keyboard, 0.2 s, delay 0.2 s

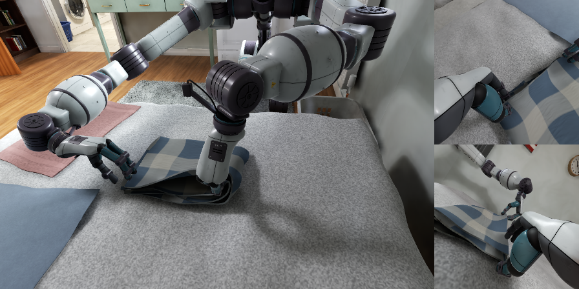R -306 495 487, 51 83 -22, 80 -56 -24, 66, tips 22 14 153, 30 101 154, 6 102 155. L -27 447 431, 3 86 50, 29 -49 82, 1, tips 22 -46 152, 30 -66 154, 6 -68 153. Camera 544, -3 63 77, 100 5 0

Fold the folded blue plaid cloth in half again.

L> a1 f2 x1
